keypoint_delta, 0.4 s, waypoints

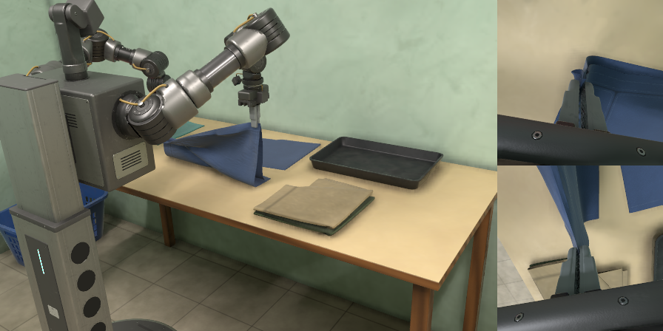R -12 578 1697, 0 100 0, 59 0 81, 2. L -361 698 1953, -1 100 0, 59 0 81, 5. Base. Camera 797, -2 39 92, 100 6 0

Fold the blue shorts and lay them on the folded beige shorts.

R502498502502500504497500497 L499499502498500493505500502 B500500501
